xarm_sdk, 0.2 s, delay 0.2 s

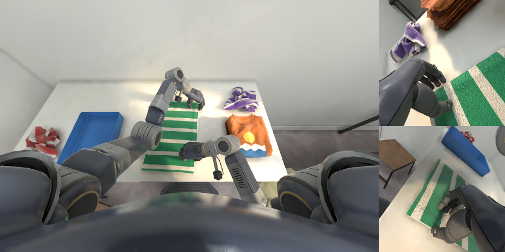R 244 -4 24, 0 9 -100, 8 99 9, 36, tips 15 21 125, 21 72 126, 4 72 125, -13 73 122, -28 75 109. L 552 -35 26, 0 5 -100, 8 100 5, 36, tips 15 -21 124, 21 -72 125, 4 -72 126, -13 -73 122, -28 -75 109. Base. Head 0 62. Camera 97 -1 646, 47 0 -88, 0 -100 0
right.set_servo_cartesian([243.6, -4.1, 24.5, 174.6, -0.3, 175.2])
right.set_gripper_position(318)
right.move_thumb(14.7, 21.2, 124.6)
right.move_index(20.8, 72.0, 125.5)
right.move_middle(3.9, 72.2, 125.3)
right.move_ring(-12.5, 72.7, 121.6)
right.move_little(-27.7, 74.7, 109.3)
left.set_servo_cartesian([552.0, -34.6, 25.6, 177.4, -0.1, 175.6])
left.set_gripper_position(319)
left.move_thumb(15.2, -21.3, 124.2)
left.move_index(21.2, -72.2, 125.2)
left.move_middle(4.1, -72.4, 125.6)
left.move_ring(-12.6, -72.8, 121.7)
left.move_little(-27.6, -74.8, 109.3)
base.move(0.0, 0.0, 0.0)
head.move(-0.1, 61.9)

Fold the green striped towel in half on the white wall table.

right.set_servo_cartesian([243.3, -3.7, 11.2, 174.5, -0.2, 175.2])
right.set_gripper_position(317)
right.move_thumb(14.9, 21.4, 124.8)
right.move_index(20.8, 72.7, 125.7)
right.move_middle(4.0, 71.9, 125.6)
right.move_ring(-12.5, 73.2, 121.6)
right.move_little(-27.7, 74.8, 109.3)
left.set_servo_cartesian([551.8, -35.5, 11.5, 177.4, 0.0, 175.6])
left.set_gripper_position(320)
left.move_thumb(15.4, -21.1, 124.1)
left.move_index(21.4, -72.9, 125.1)
left.move_ring(-12.5, -72.4, 121.6)
left.move_little(-28.0, -74.8, 108.9)
base.move(-0.1, -0.1, 0.0)
